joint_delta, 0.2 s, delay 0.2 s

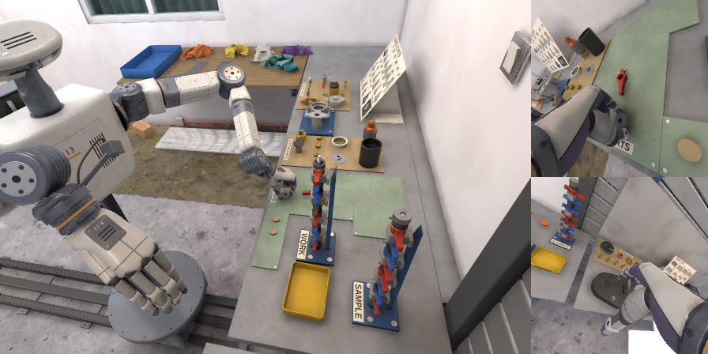R joints 121 47 -96 98 85 -81 51, 589 -211 404, 0 0 -100, 100 0 0, 96, tips 15 -12 123, 21 106 124, 4 106 125, -13 107 122, -28 104 102. L joints 83 59 -112 106 42 -78 118, 528 373 17, 0 0 -100, -57 -82 0, 16, tips 15 -24 124, 15 -65 125, 7 -45 62, -10 -43 56, -22 -42 51. Torso joints 654. Camera 906 -331 833, -41 62 -67, 87 48 -9

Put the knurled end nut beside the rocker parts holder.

L500500500500500499500511t500510500i500489500m500500502r500501501l500501501
